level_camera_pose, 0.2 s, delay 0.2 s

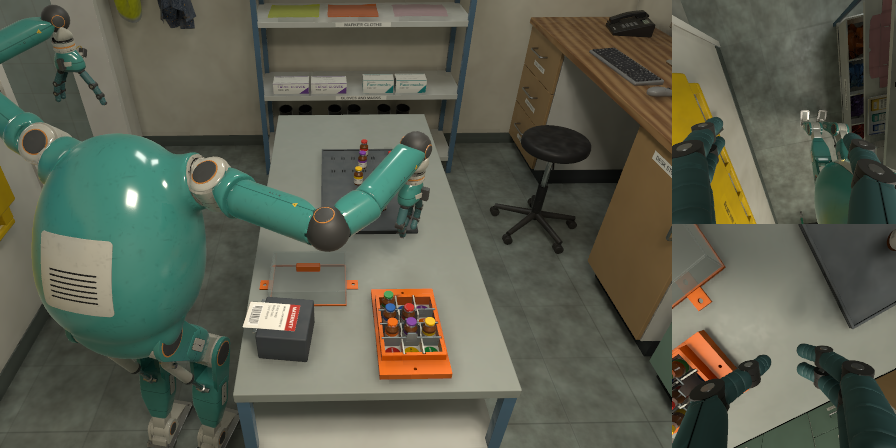R 179 807 1047, -1 100 1, 48 0 88, 27, tips 0 -23 145, 12 22 147, -12 22 147. L -782 646 1489, 0 100 0, 97 0 -24, 126, tips 0 75 145, 12 -74 147, -12 -74 147. Base. Camera 1772, 0 61 80, 100 0 0
R545702512499600501548500588027t500500500i500500500m500500500 L304661622500600500597500476126t500500500i500500500m500500500 B500500500

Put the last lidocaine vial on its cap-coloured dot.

R542702536499600501548499588027
